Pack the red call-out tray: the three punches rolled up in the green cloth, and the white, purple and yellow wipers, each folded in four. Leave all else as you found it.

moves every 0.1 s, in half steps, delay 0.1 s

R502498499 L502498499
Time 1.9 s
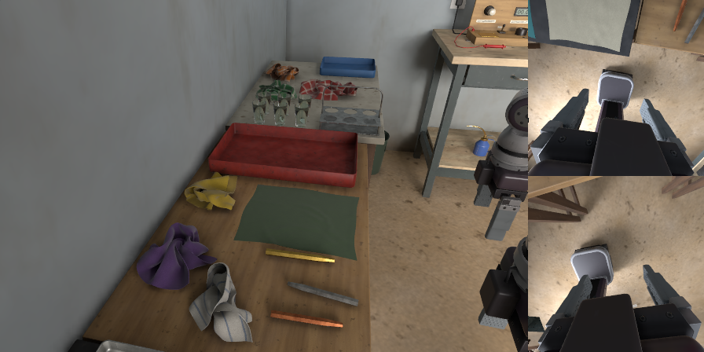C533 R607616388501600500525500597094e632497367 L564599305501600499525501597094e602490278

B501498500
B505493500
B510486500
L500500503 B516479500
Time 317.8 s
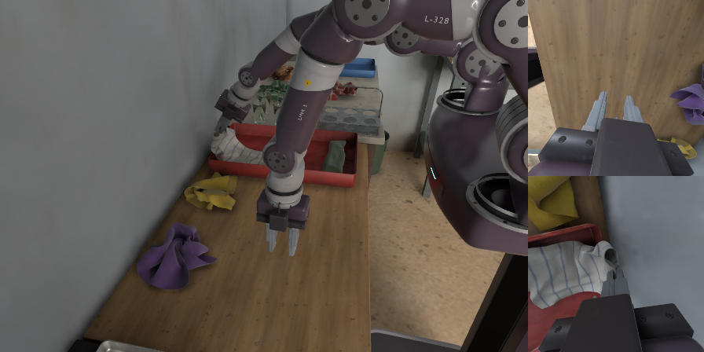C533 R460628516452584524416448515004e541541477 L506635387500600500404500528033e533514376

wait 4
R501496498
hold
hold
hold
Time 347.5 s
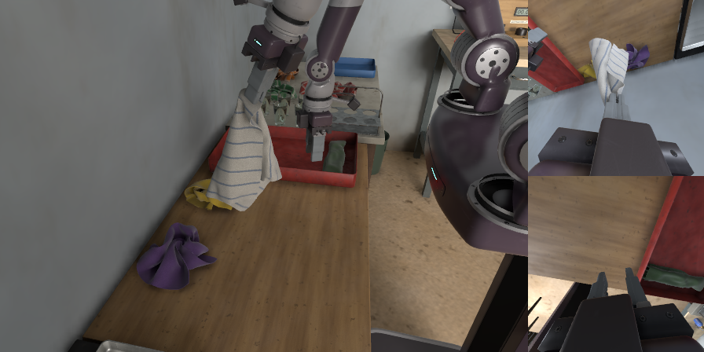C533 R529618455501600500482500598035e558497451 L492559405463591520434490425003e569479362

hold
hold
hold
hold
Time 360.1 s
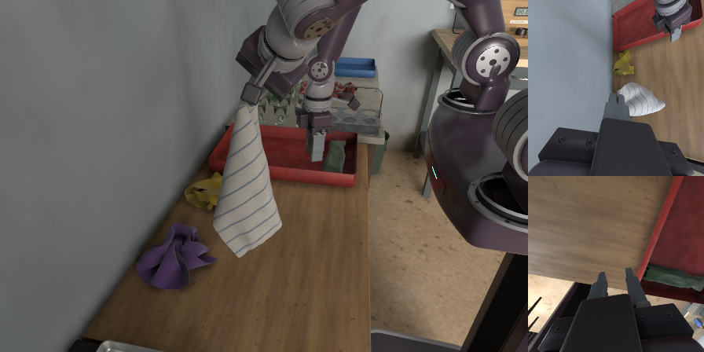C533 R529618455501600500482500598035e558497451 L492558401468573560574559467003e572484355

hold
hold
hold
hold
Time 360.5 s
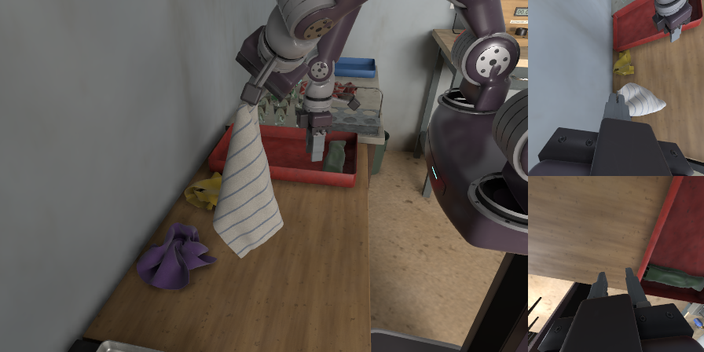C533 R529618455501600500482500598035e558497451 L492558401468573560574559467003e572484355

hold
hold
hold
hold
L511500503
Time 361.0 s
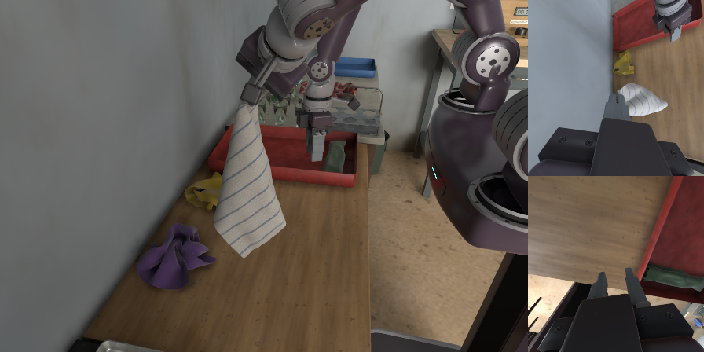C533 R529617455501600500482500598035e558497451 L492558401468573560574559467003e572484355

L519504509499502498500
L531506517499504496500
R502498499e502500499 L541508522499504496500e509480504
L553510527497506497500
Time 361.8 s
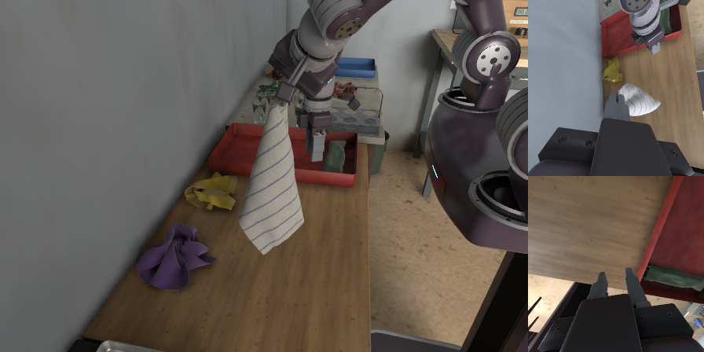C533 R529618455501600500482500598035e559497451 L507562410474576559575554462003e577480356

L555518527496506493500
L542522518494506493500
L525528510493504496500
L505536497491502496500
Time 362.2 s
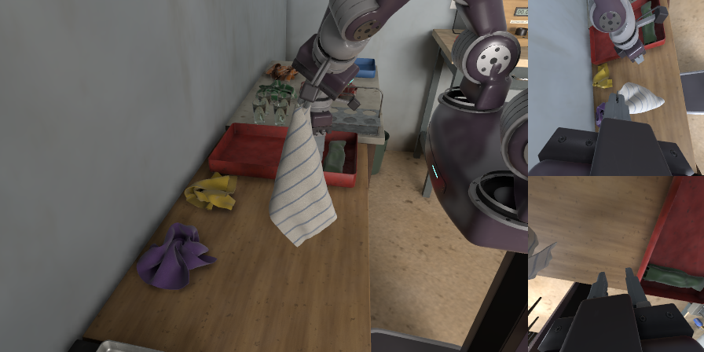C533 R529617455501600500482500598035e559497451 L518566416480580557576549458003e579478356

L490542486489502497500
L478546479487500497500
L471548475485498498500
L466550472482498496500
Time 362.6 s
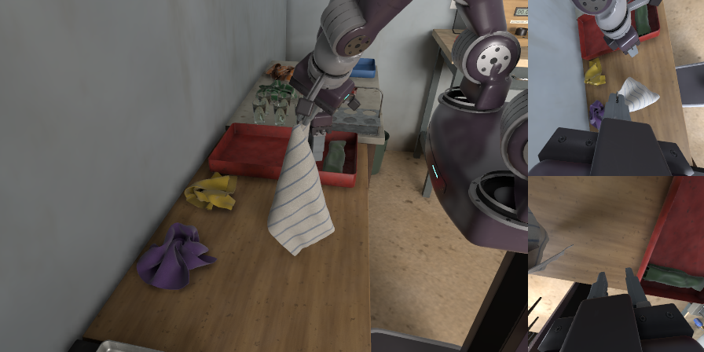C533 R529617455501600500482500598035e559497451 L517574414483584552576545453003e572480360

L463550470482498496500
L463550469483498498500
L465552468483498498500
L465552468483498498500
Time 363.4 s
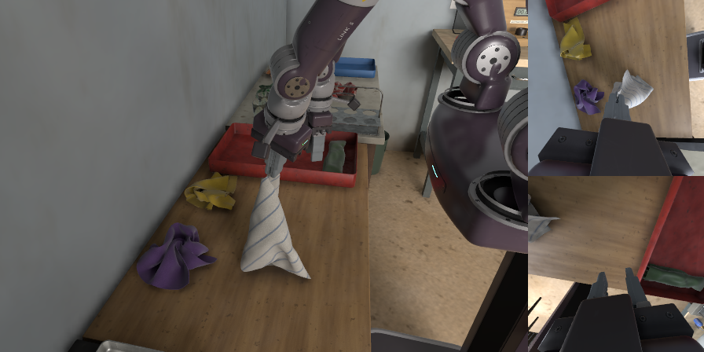C533 R529617455500600500482500598035e559497451 L501598401489595529580526446003e549490367

L464548466485494500500
L464548466487494499500
L464548466487494499500
L464548466487494499500
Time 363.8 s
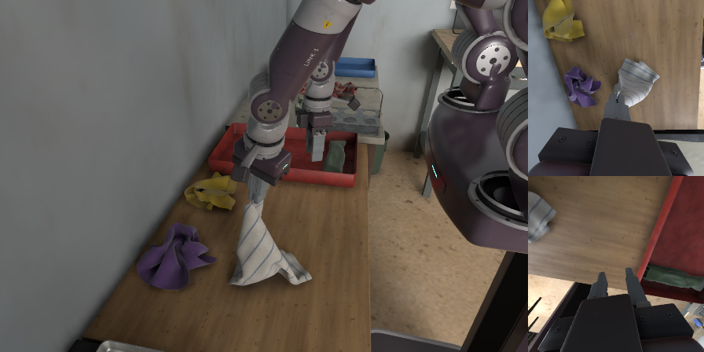C533 R529617455500600500482500598035e559497451 L493608395490597520581520446003e539497369

L464548466487492499500
L464548466487492499500
L464546466489494499500
L469542469490494501500
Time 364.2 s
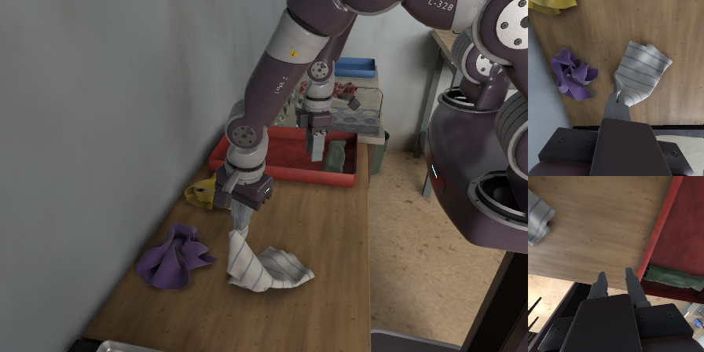C533 R529617455500600500482500598035e559497451 L484620387491599510585513448003e530506369

L475534476490494501500
L481522482
L489514489496498501500
L496506493
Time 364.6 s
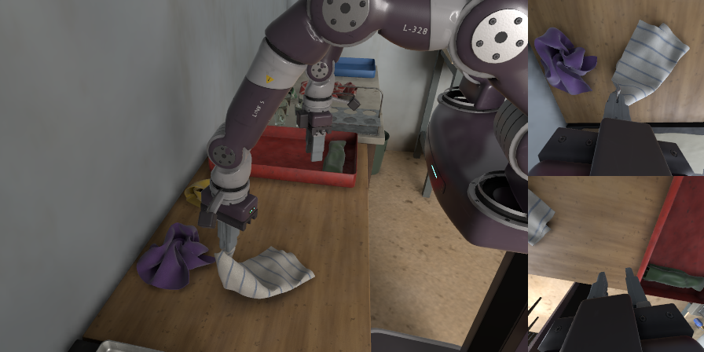C533 R529617455500600500482500598035e559497451 L479627382492600504586509450003e524514369

hold
hold
hold
R498502492500498500500e504508493
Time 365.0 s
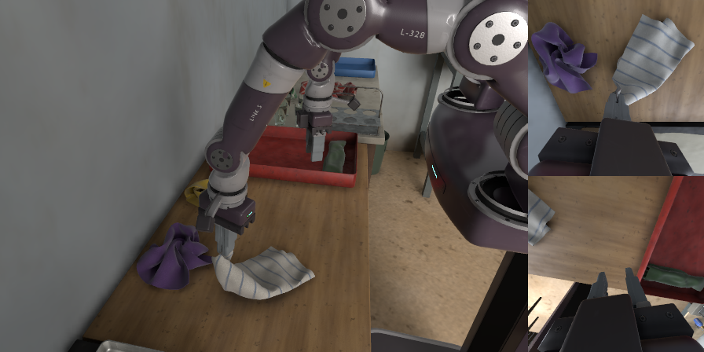C533 R529617455501600500482500598035e559497451 L478629381491600503587509451003e523515369

R491506482500494500500
R483510467500488500500
R474514455500484500497
R466520443500480500500
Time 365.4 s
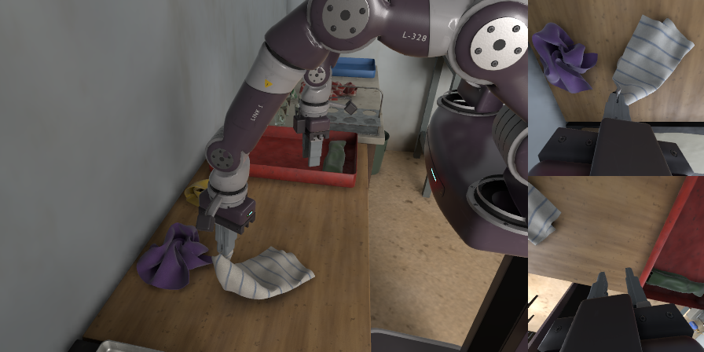C533 R526619450501600500475500597035e558499448 L478629381491600503587509451003e524515369

R462524436499476502500
R461524432499474502500
R461524432498474501500
R461526432498474501500
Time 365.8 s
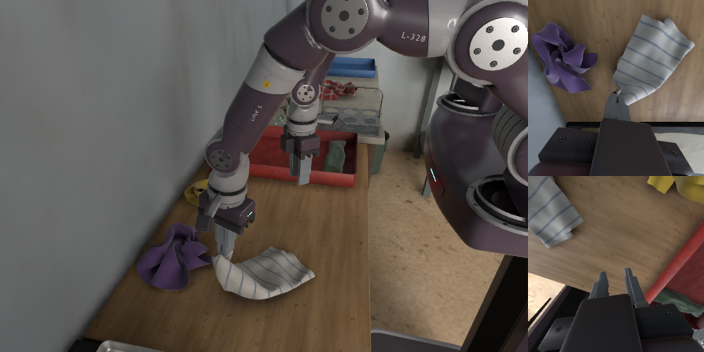C533 R518625437501600501459500591032e552505440 L478629381491600503587509451003e524515369

R459526432499474502497
R463526437499476502500
R469530444499478502500
R473534453499482502500 L502498501
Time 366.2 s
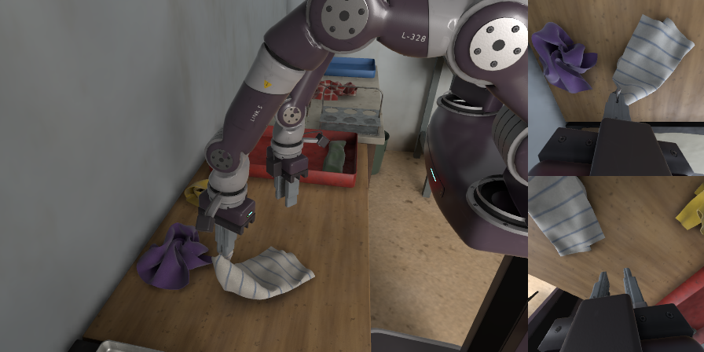C533 R509631423500600501443500582029e547514431 L478629381491600503587509451003e524515369

R477536461498484501500
R481538468498488501500
R484540471499490502497
R486536477501490502497
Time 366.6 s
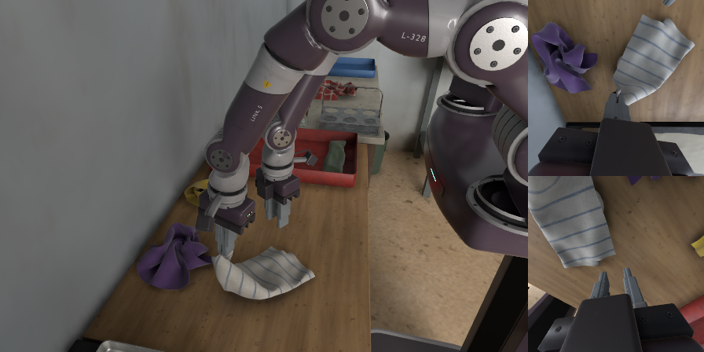C533 R504639414501600500434500575028e543523425 L478629381491600503587509451003e524515369

R489530480501492502500
R492522486498494501500
R496512491498496501500
R499504496
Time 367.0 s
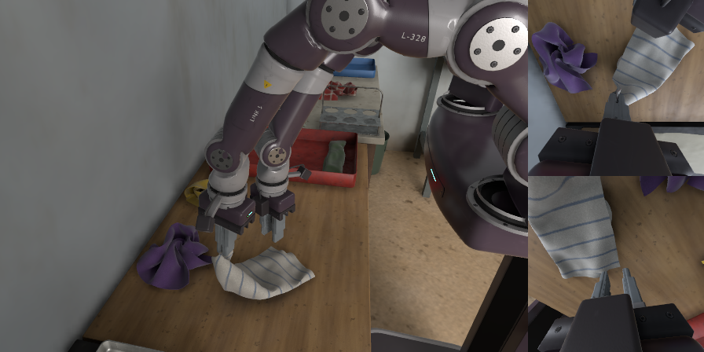C533 R501645411501600501430500572026e541531422 L478629381491600503587509451003e524515369

hold
hold
R500504500
R500512500
R498520499498500501500
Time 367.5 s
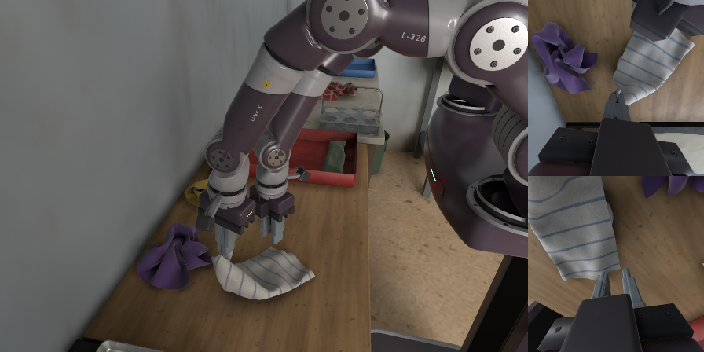C533 R501646410500600500430500571026e540533422 L478629381491600503587509451003e524515369

R498524499498500499500
R497526497498500499500
R499526496498500499500
R499520498
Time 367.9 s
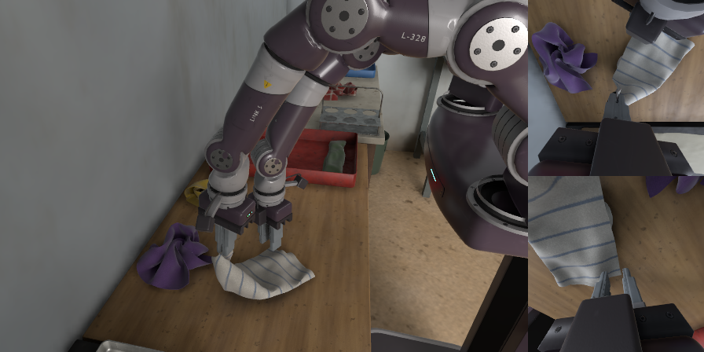C533 R500651409501600499430502571026e539538422 L478629381491600503587509451003e524515369

R499514498498500501500
hold
hold
R502498501
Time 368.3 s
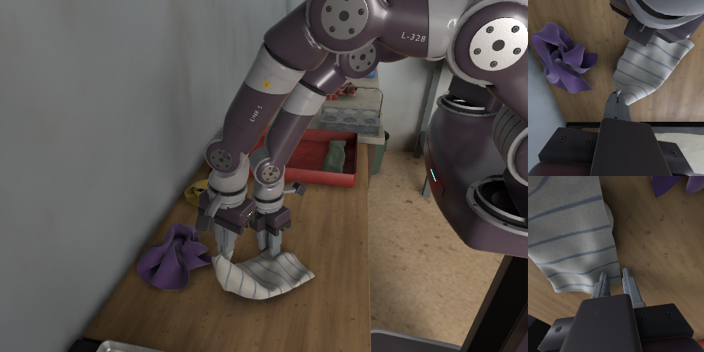C533 R499655409502600498430503571026e538542422 L478629381491600503587509451003e524515369

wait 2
R501500502
R502502501
R502504499
R502504499
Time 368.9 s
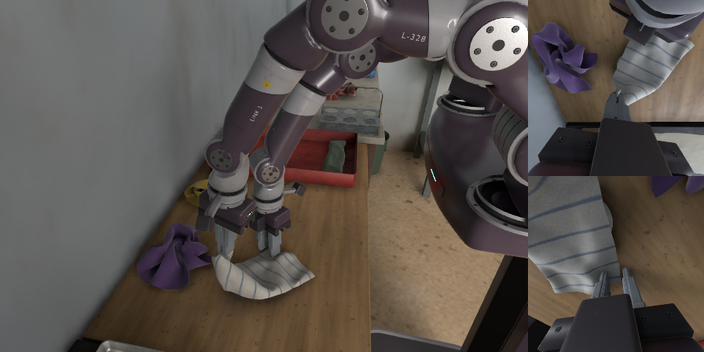C533 R499655409502600498430503571026e538542422 L478629381491600503587509451003e524515369

R502504501
R502506501
hold
hold
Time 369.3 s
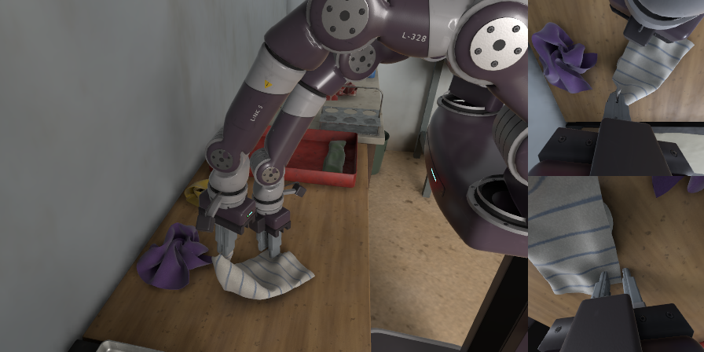C533 R499656409502600498430503571026e538543422 L478629381491600503587509451003e524515369

R504504501500500500495
R506504498
R508504498500500500495
R507504496
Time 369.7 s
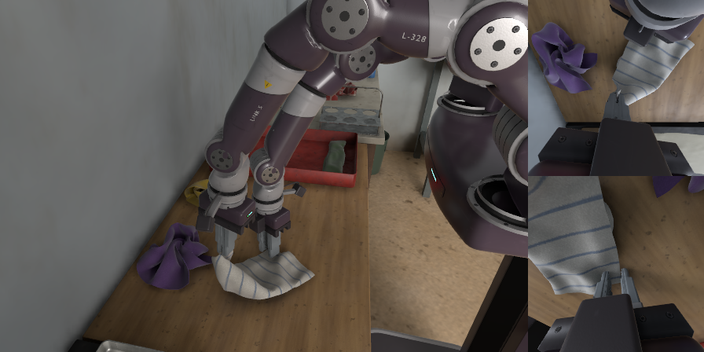C533 R499656408502600497430503571021e538543422 L478629381491600503587509451003e524516369

R509504496500500500491
R509504496500500500491
R511504495500500500495
R511504495500500500495
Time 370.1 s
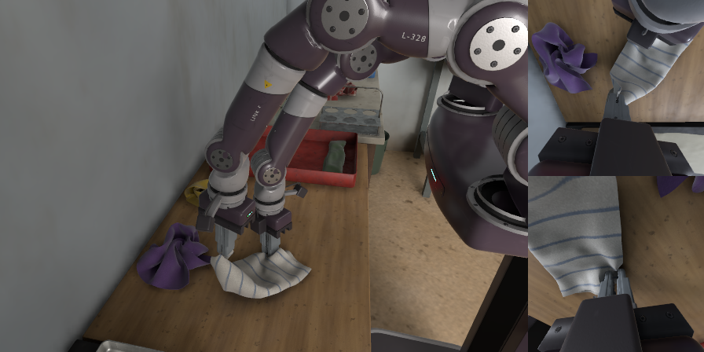C533 R500656407502600497430503571010e538542421 L478629381491600503587509451003e524516369

hold
R508504500
hold
hold
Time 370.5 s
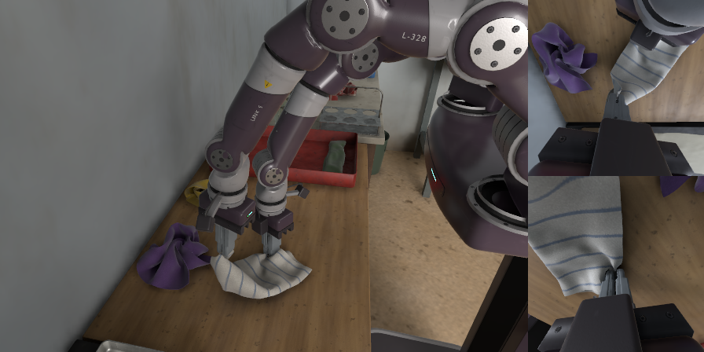C533 R501656407501600497430503571007e539541421 L478629381491600503587509451003e524516369

R504500501500500500500
R506500500
R506500500501500498490
R506498500
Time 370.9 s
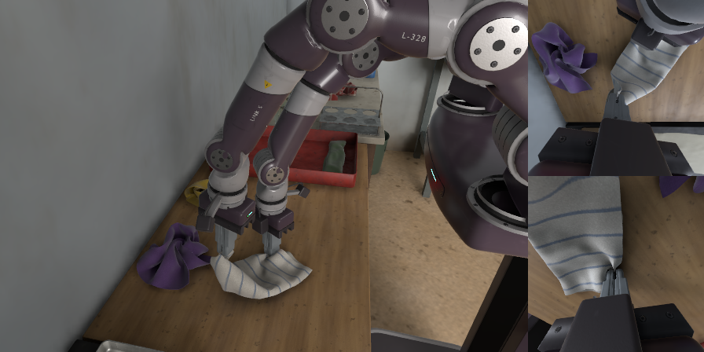C533 R501655406501600497430503572004e539541421 L478629381491600503587509451003e524516369

R505492503
R503486503
R503480503
R503476503
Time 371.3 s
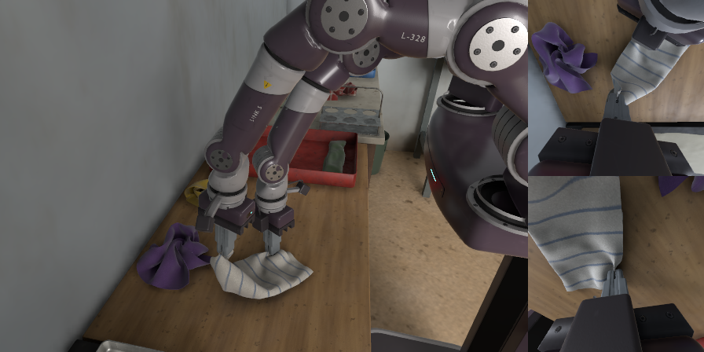C533 R501653407502600498430503572002e539540421 L478629381491600503587509451003e524516369

R502480501
R502486501
R502492501
hold
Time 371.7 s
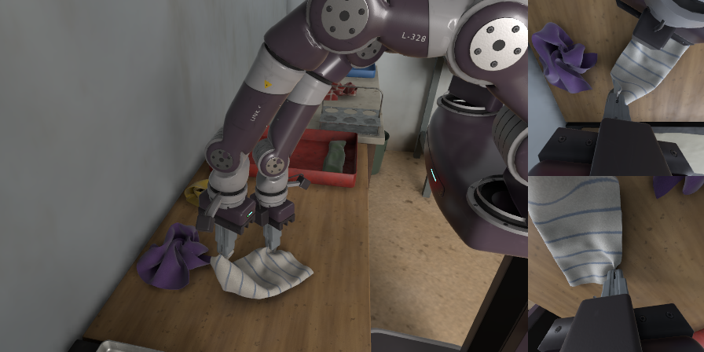C533 R502649407502600498430503572002e540536421 L478629381491600503587509451003e524515369

hold
hold
R503492505500498500500 L502494501500496500500
R503484510 L505488503500492500500
R503474518501496502500 L507482504499484498500
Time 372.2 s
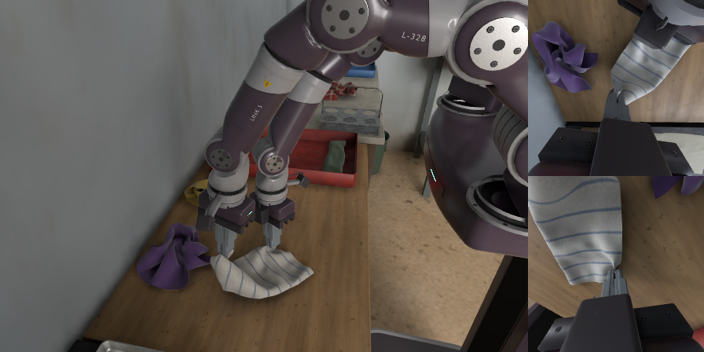C533 R502648408502600498430503571002e540535421 L478628381491600503588509453003e524515369

R504464524501494502500 L508478506501478498500
R504456530501492502500 L508472508502474499500
R503450534502492501500 L511466510502470499500
R505446536502492501500 L511466510504468499500
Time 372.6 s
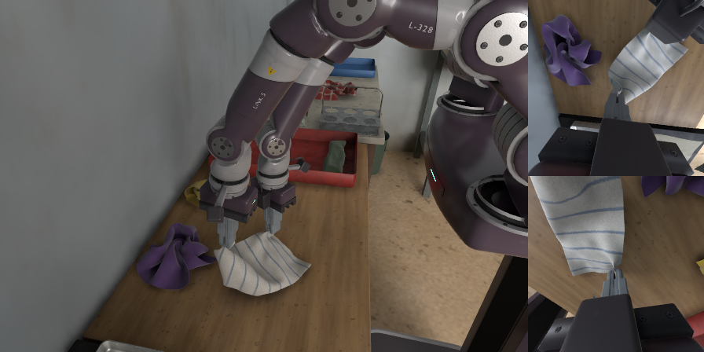C533 R502641413501600498426502568002e541528424 L479623382491600502594509468003e526512369

R505446536502490501500 L511466510504470499500
R503448534502490501500 L511466511503468497500
R503448534502490501500 L509464512504466499500
R503450534501488504500 L509464512504466499500
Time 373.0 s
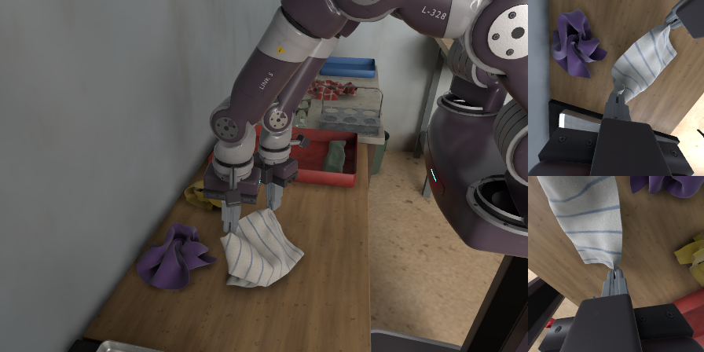C533 R502629420499600499422500562002e544518429 L481616384492600502599509492003e530507370

R502450532501488504500 L512464513504466501500
R502450531501488504500 L512464515504466501500
R500448531502488506500 L512464515506466500500
R500450531502488506500 L510462514506464498500
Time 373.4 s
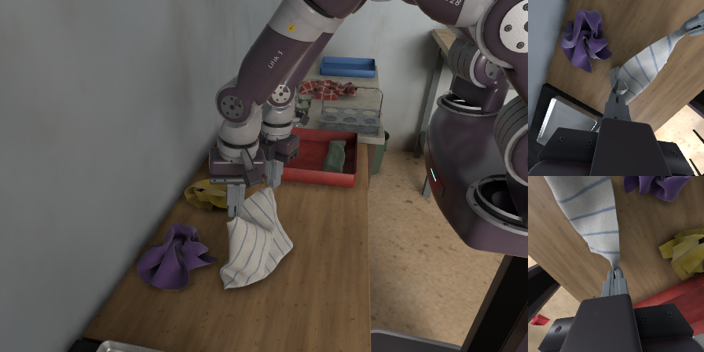C533 R502620426496600499417497556002e549509434 L483610387490599503598509515003e534501370

R500450531502488506500 L510462514506464500500
R500450531502488506500 L510462514504464501500
R502450531501488504500 L510464514504466501500
R499450529501488504500 L510464514506466500500
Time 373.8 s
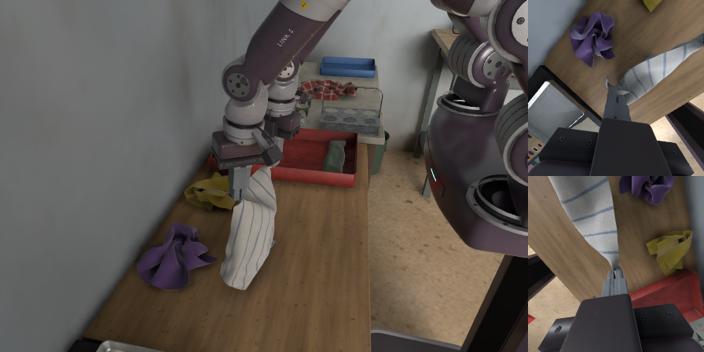C533 R502608434491600499412493547002e554501438 L485601390488599504589509544003e539496370

R499454527502488506500 L508466514506464500500
R500458525503488505500 L507468513506464500500
R502460522503490505500 L507470513508466500500
R499462521502492506500 L506470513508466500500
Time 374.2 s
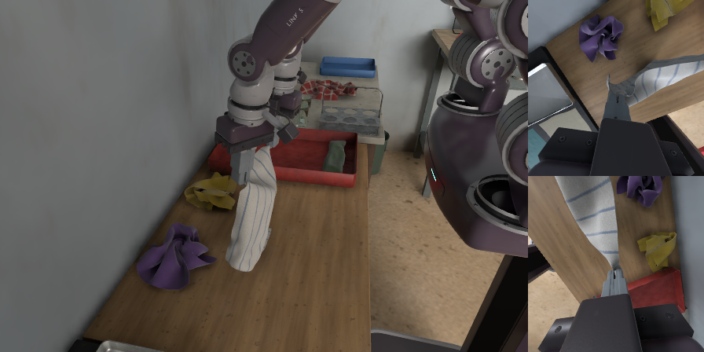C533 R502599440488599500409489539002e559495441 L486594393486599505574507566003e543493370

R499462519502492506500 L506472513508466500500
R501464518503490505500 L505472511508466500500
R501464520503490505500 L505472511508466500500
R501462520503492505500 L506472513508464500500
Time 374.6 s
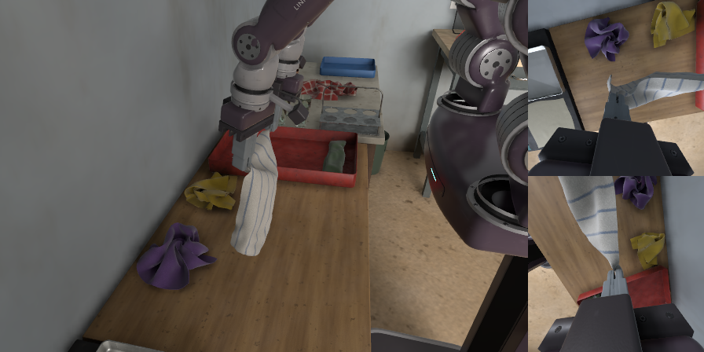C533 R501591444484599500407485533002e564491443 L486588395484598507555503584003e547490369

R499462519503492505500 L506472513508466500500
R500468516501492504500 L504474509506470500500
R502472514501494504500 L504480507506474500500
R501480510503496503500 L503484505504480499500
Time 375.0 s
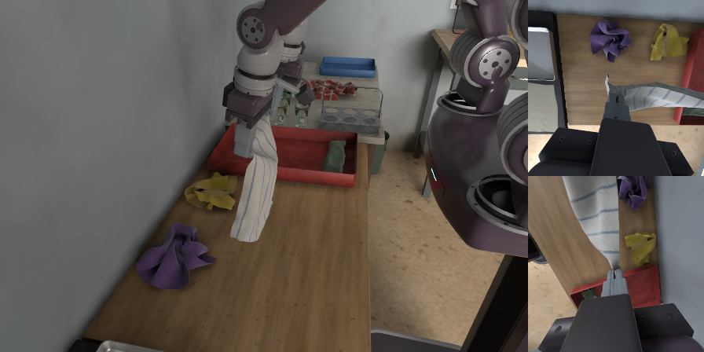C533 R501584448480598500406481527002e569487445 L487583398482598508533498594003e550487369

R502486506 L503488503502488499500
R501492502500498500500 L502494501
hold
hold
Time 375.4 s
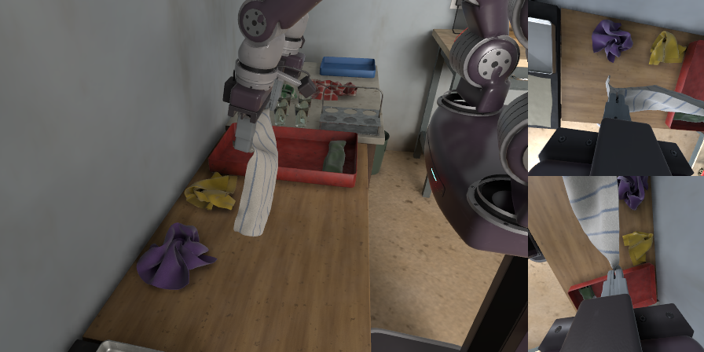C533 R501581449479598501405480525002e570486446 L487581399482598508526497597003e551487369

hold
hold
hold
hold
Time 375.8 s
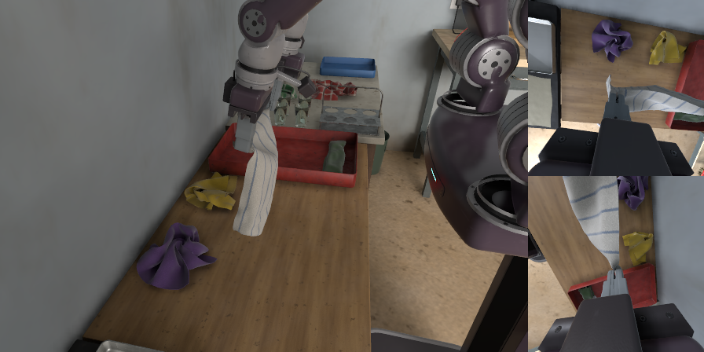C533 R501581449479598501405480525002e570486446 L487581399482598508526497597003e551487369

hold
hold
hold
hold
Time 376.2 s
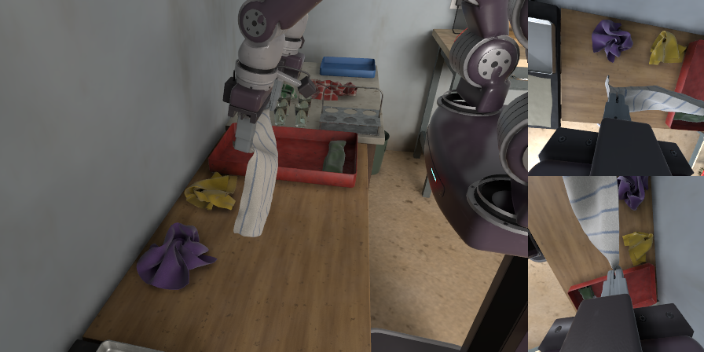C533 R501581449479598501405480525002e570486446 L487581399482598508526497597003e551487369

hold
hold
hold
hold
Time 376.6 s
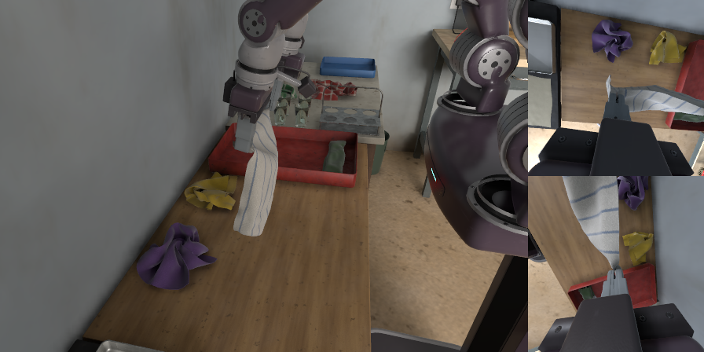C533 R501581449479598501405480525002e570486446 L487581399482598508526497597003e551487369

hold
hold
hold
hold
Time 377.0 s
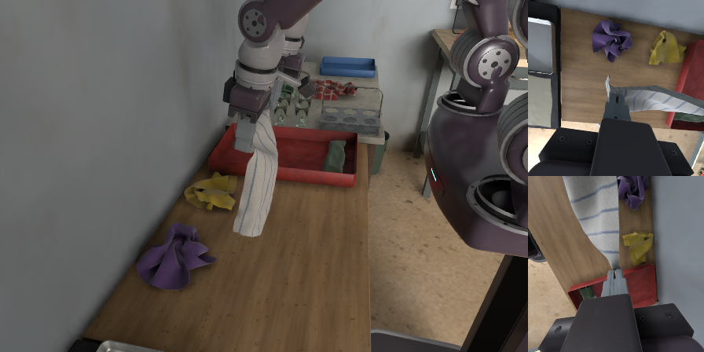C533 R501581449479598501405480525002e570486446 L487581399482598508526497597003e551487369

hold
hold
hold
hold
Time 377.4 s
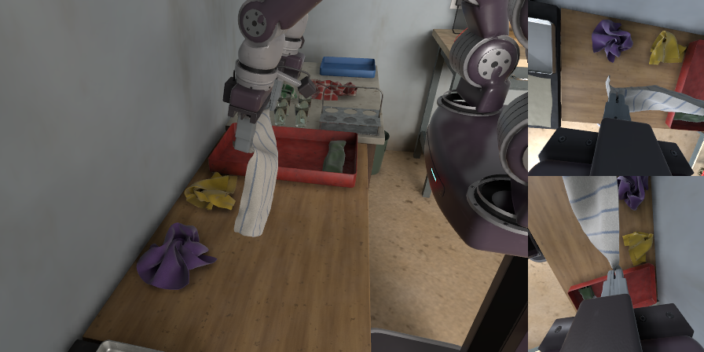C533 R501581449479598501405480525002e570486446 L487581399482598508526497597003e551487369

hold
hold
hold
hold
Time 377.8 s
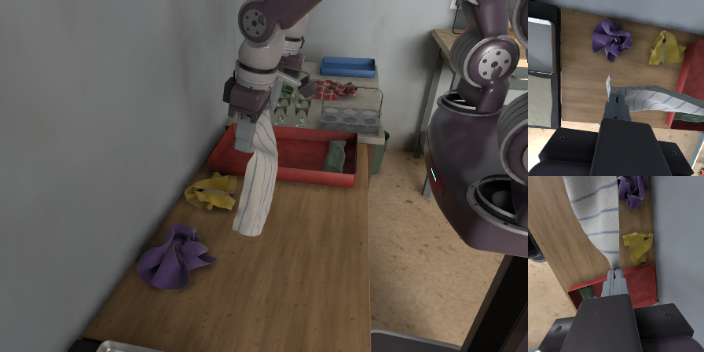C533 R501581449479598501405480525002e570486446 L487581399482598508526497597003e551487369

hold
hold
hold
hold
